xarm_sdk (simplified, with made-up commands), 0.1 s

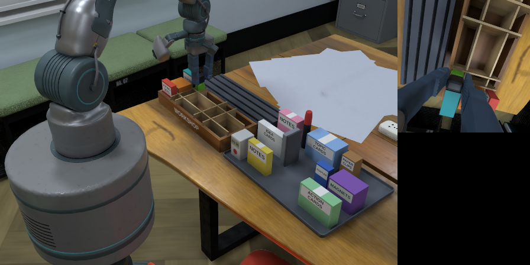R 524 7 858, 0 0 -100, -93 36 0, 30. Base. Camera -513 -756 1556, 66 48 -58, 57 -82 -3
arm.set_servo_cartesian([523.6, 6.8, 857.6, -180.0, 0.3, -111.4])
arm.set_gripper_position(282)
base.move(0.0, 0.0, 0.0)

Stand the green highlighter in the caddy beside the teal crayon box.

arm.set_servo_cartesian([523.4, 7.4, 857.4, -180.1, 0.2, -111.4])
arm.set_gripper_position(425)
base.move(0.1, -0.1, 0.0)
